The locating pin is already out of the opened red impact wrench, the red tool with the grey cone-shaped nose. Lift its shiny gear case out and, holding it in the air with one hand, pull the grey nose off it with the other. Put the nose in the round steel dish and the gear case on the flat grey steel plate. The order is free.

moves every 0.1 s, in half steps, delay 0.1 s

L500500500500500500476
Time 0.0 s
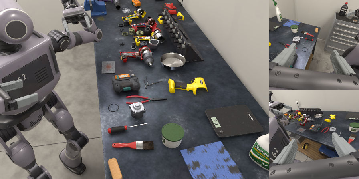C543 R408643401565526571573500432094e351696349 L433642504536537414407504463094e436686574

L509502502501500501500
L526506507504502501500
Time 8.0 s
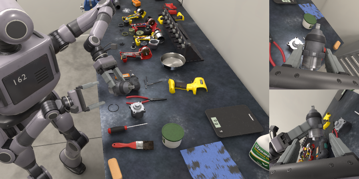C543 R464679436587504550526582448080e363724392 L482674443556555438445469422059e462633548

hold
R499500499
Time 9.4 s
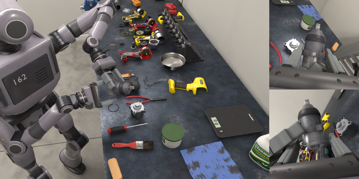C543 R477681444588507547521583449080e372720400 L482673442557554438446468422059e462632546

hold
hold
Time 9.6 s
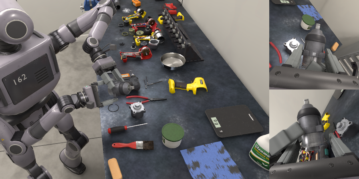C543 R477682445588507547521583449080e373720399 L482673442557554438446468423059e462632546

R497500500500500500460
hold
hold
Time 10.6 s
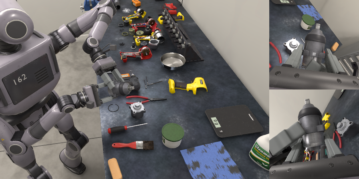C543 R477681445588506547522583449054e373720399 L482673442557554438446468423059e462632546

hold
hold
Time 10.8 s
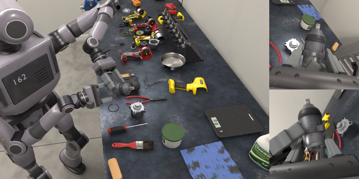C543 R477682445588507547522583449054e373720399 L482674442556554438446468423059e463632546

hold
hold
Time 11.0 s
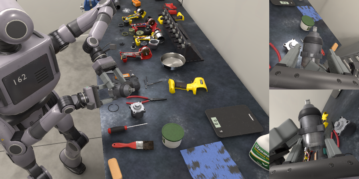C543 R477684444588509547519584448055e373720399 L482672442557553437445468423074e462632546

L501504499501500501500
L507506493503500503500
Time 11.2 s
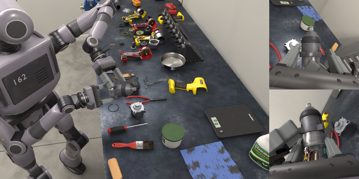C543 R477683444588509547519584448054e373720400 L482673442557553437445468423074e462632547

L516508488504502504500
L522510482505502507500
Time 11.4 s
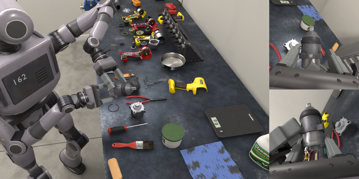C543 R477683444588508547520583449054e373720400 L483673441556555438446468422074e463632546

L524508482505502507500
L519506485505502507500
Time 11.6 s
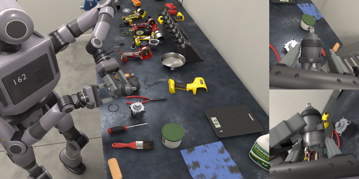C543 R478682444588508547519583448054e373720400 L486674439554557439446468422074e463631544

L512504489
hold
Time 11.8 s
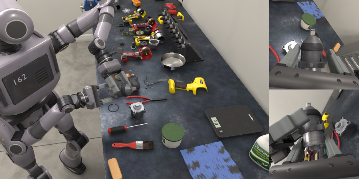C543 R478682444588508547519584449054e373720400 L488675438553560439446468422074e464631542

hold
hold
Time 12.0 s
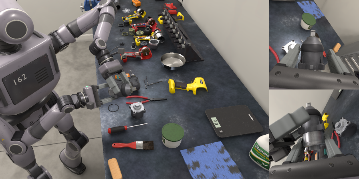C543 R477682444588508546519584449054e373720400 L488675437553560439446468422074e464630541

L499498499500502500475
hold
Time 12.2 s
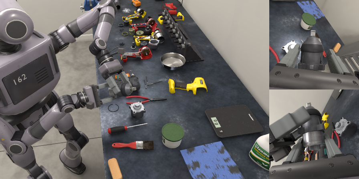C543 R477682444588508547519584449054e373720400 L488675437553560439446468422074e464630541

hold
hold
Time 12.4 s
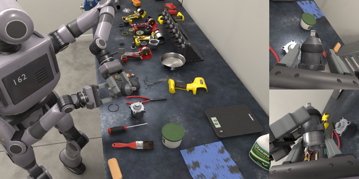C543 R477682444588508546520583449055e373720400 L489675437553560440446468422066e464630541

hold
hold
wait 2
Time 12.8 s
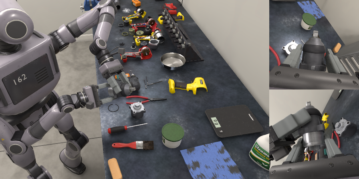C543 R477682444588508546519583448054e373720400 L489675437553560440447468422064e464630541

L500496494
L504494493
L512490489
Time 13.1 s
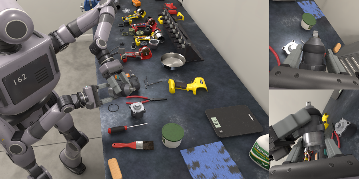C543 R478682444589508546519583448054e373720400 L489675437552560440446468422064e464630541

L519484488
L525482487
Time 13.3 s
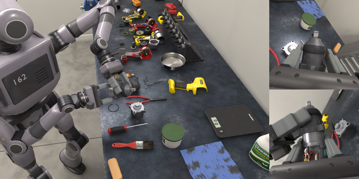C543 R478682443589508545519583448055e373720400 L490675436551561440447468422064e464630541

L530480487
L519488490
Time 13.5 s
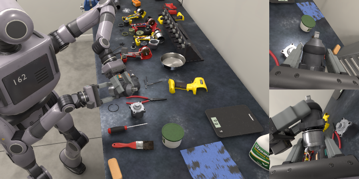C543 R477682445588507547521583449055e373720400 L493673435552560439446468422063e464629540

L511490494
L504492498
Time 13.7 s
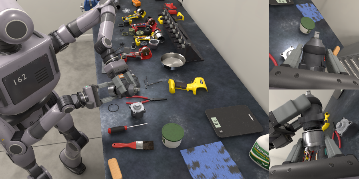C543 R477682444588507547521583449054e373720400 L494672434552560439446468422063e464629539

hold
hold
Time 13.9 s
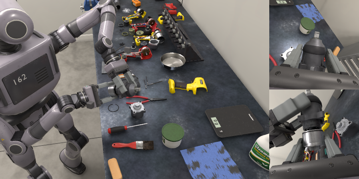C543 R477682445588507547521583449054e373720399 L495672434552560439446468422063e464629539

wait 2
L499496501
L497494500
L497496500499500499500
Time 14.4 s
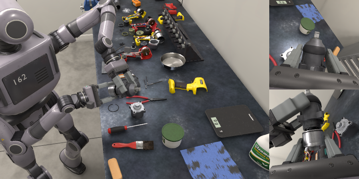C543 R477682445588507547521583449054e373720399 L495671434552560439446468422063e464629539

hold
L499498501
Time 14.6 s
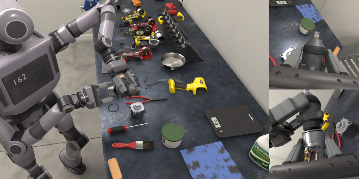C543 R477682445588507547521583449054e373720399 L495671434552560439446468422063e464628539

hold
L500496500
R496498502 L505492497
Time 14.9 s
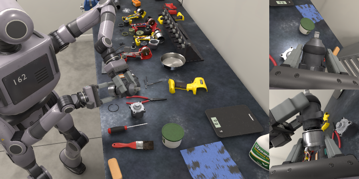C543 R477682445588507547521583449054e373720399 L495671434552560439446468422063e464629539

R492500503 L515488492
R488504505 L523484489
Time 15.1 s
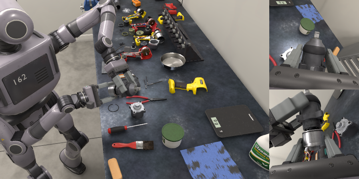C543 R477682445588507547521583449054e373720400 L495671434552560439446468422063e464628539

R486504506 L526482489
L530484500504502498500
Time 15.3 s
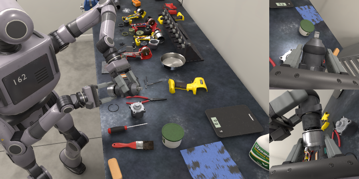C543 R476683445588507547521583449054e372721400 L498669433552560439446468422063e464628537

L533490517508504497500e500506508
R499496501 L538500547517510496500e496518531
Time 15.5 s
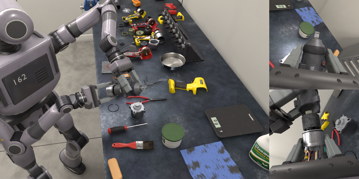C543 R475683446588507547521583449054e371721400 L501668432552561439445469422063e464627537

L540510579525516499500e491524549
L541516595530518497500e486524555
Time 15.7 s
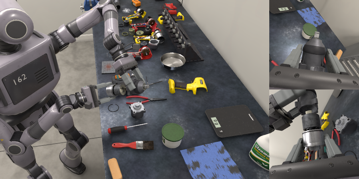C543 R475683445588507547521583449054e371721400 L505668436550564441442474422063e464629539

L541516598531520495500e487528550
L539518597532520497500e490528542
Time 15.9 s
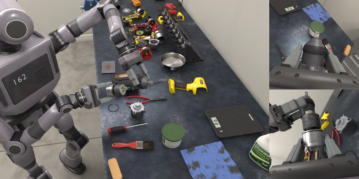C543 R475683446588507547521583449054e371721400 L509670446546570445437482424063e462631545

L539516597532520497500e489524536
L540516600532518497500e489520530
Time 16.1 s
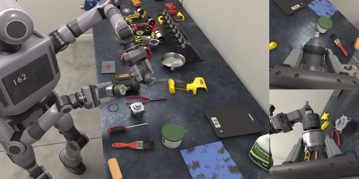C543 R475683446588507547521583449054e371721400 L513672457543576450432491427063e461635550

L540516600532518497500e490516523
L541516598532520497500e493518520
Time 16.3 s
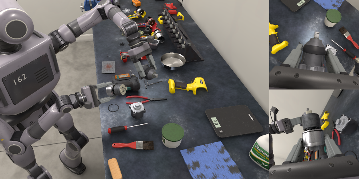C543 R475683446588507547521583449054e371721400 L517674467540581457427500432063e460637553

L541516598532520497500
L540516600532520497500
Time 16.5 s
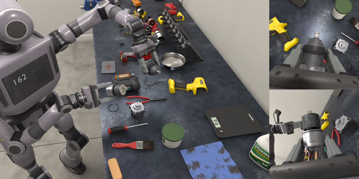C543 R475683446588507547521583449054e371721400 L522676478538585464422508438063e459639556

L540514600531520495500
L542514600534520495500
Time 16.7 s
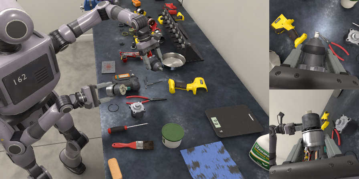C543 R475683446588507547521583449054e371721400 L526678488536589471418515445063e458640557

L542514600534518495500
L541514598532518497500
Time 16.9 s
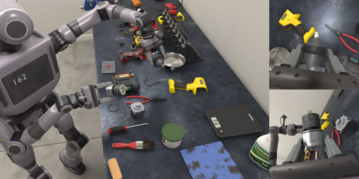C543 R475683446588507547521583449054e371721400 L530680499535591479414522453063e458641558

L540514600532520497500e501506501
L542514600532520497500e504508498
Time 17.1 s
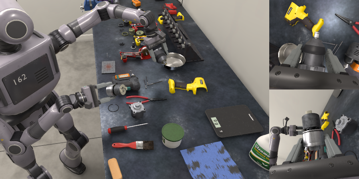C543 R475683446588507547521583449054e371721400 L534682510534593488412528462063e458641559

L542516597532518497500e505508497
L539522591530518497500
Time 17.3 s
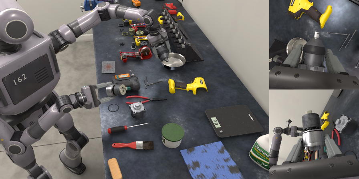C543 R475683446588507547521583449054e371721400 L539684521534594496409532472063e458642559

L533530580527516497500
L523538555518510498500
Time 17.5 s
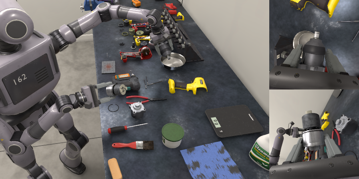C543 R475683446588507547521583449054e371721400 L543687530535594504408535482063e459643558

L512538529510506498500
L503522508
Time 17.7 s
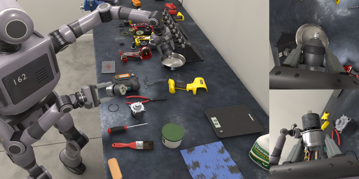C543 R475683446588507547521583449054e371721400 L546691537536593510408537488063e459644558

L500504500
L499496499
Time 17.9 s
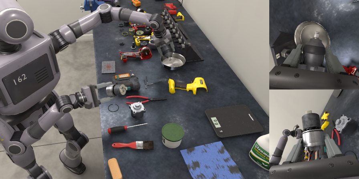C543 R475683446588507547521583449054e371721400 L546694539536593511408537490063e459645558

hold
hold
hold
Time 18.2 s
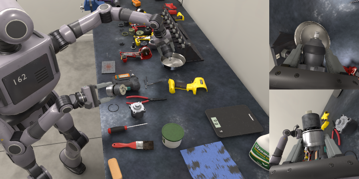C543 R475683446588507547521583449054e371721400 L546694539536593511408537490063e459645558

R499494499
R497494500 L500496497
R497494500
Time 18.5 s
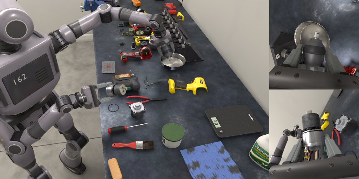C543 R475683446588507547521583449054e371721400 L546694539536593511408537490063e459645558

hold
hold
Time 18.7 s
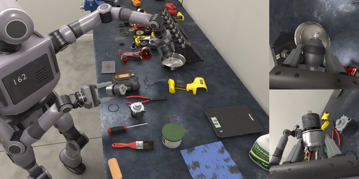C543 R475683446588507547521583449054e371721400 L546694538536593511408537490063e459644558

L504508501
L514520502
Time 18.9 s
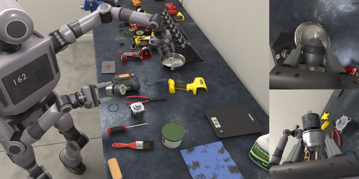C543 R475683446588507547521583449054e371721400 L546694538536593511408537490063e459644558

L526532504
L530538505
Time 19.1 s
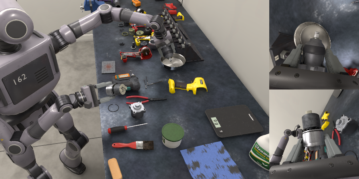C543 R475683446588507547521583449054e371721400 L548697539536593511408537490063e460645557

L524538506
L519532503e518498473
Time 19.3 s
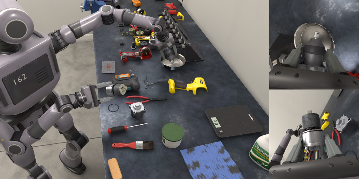C543 R475683446588507547521583449054e371721400 L551701539536593511408537490063e462645554

L513526504501500499500e514496478
L509520502e509496484
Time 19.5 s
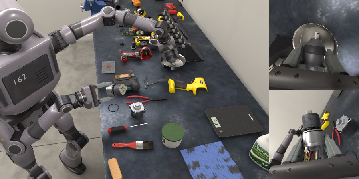C543 R475683446588507547521583449054e371721400 L553705540536593511408537490063e464645551

L504516501
L501510501500500500500
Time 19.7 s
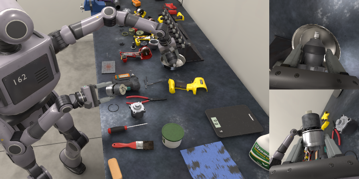C543 R475683446588507547521583449054e371721400 L554708540536593511408537490063e465645549

L500504500
hold
